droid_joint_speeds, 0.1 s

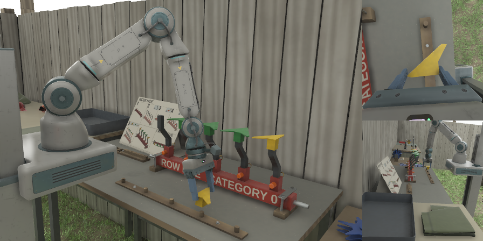R joints 31 48 -16 121 7 2 43, 351 -349 83, -1 -26 -97, -100 1 1, 79. Torso joints 612. Base. Camera -464 -930 552, 75 63 -22, 65 -76 2

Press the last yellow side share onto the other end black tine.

[-0.56, -0.46, -0.27, 0.42, 0.11, 0.14, 0.15, 0.37, 0.000, 0.000, 0.000, 0.00]
